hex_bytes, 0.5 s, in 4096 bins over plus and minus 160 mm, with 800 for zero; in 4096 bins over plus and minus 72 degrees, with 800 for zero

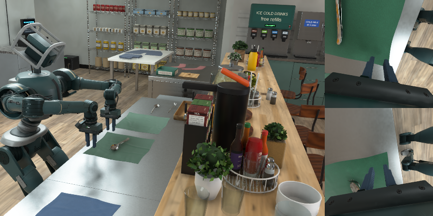R -337 706 1446, 0 100 0, -96 0 29, 25. L -271 707 1671, 1 100 1, -96 0 29, 26. Base. Camera 749, 1 32 95, 100 -4 0

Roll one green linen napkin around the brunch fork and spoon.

80582690C800800800C4B7FF8659097FA7FC800C47800800800
